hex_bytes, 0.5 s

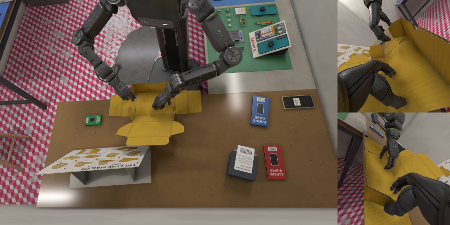R -325 1038 527, 9 99 -8, 72 -12 -68, 34, tips 13 15 104, 20 62 105, 5 61 105, -8 34 55, -18 33 50. L -148 1073 481, 2 99 -14, 97 2 25, 60, tips 13 -3 104, 20 -75 106, 6 -76 105, -8 -34 55, -18 -33 50. Base. Camera 1089, -10 92 38, 99 11 0

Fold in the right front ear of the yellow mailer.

A0E9DA8709CB75B6249E18028118018008008008008008008008008008008008007FD8028028008008003D1800800800800800800800800800800800800800800800800800800
